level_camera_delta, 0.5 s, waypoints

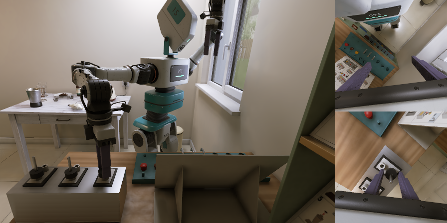R -186 368 463, 0 100 0, 55 0 -84, 45. L 246 -7 1023, 0 100 0, 59 0 81, 128. Base. Camera 539, 2 33 94, 100 -5 0

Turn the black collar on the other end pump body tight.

R500500500500376500500 L500500500 B500500500
